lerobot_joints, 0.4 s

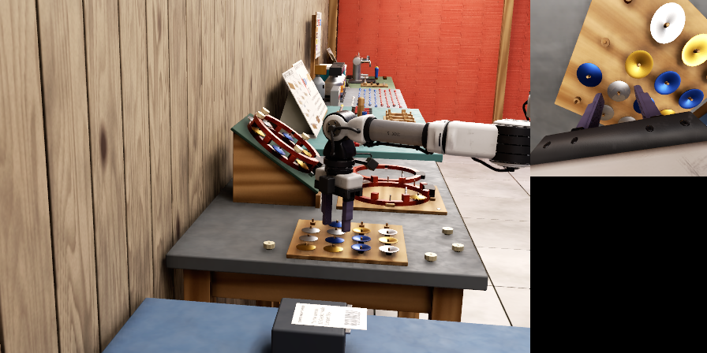R joints -65 96 90 95 84 89 110, 754 163 36, 1 0 -100, -65 76 -1, 54. Torso joints 560. Base. Camera 798 1612 490, 8 -97 -23, -100 -9 1
{"j1.pos": -65.3, "j2.pos": 96.1, "j3.pos": 90.0, "j4.pos": 94.8, "j5.pos": 83.9, "j6.pos": 89.1, "j7.pos": 109.6, "grip.pos": 49, "t1.pos": 560.1, "forward.pos": 0.0, "left.pos": 0.0, "turn_left.pos": 0.0}

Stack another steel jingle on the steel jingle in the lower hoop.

{"j1.pos": -65.3, "j2.pos": 95.3, "j3.pos": 91.0, "j4.pos": 95.0, "j5.pos": 84.8, "j6.pos": 88.1, "j7.pos": 109.5, "grip.pos": 49, "t1.pos": 560.1, "forward.pos": -0.1, "left.pos": 0.1, "turn_left.pos": 0.0}
